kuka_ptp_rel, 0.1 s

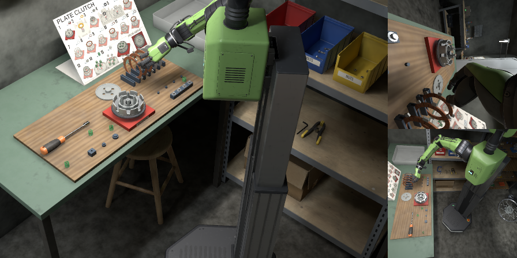R joints -40 68 79 34 -5, 366 -510 984, 71 -25 -66, 39 92 7, 13, tips 15 33 124, 24 61 126, 6 61 125, -10 41 66. Torso joints 892. Base. Camera 166 1281 2317, -1 -73 -69, -100 -2 4

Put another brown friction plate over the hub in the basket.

PTP_REL {A1 0.29, A2 -0.33, A3 0.49, A4 -1.55, A5 -0.03}
GRIP(13.3)
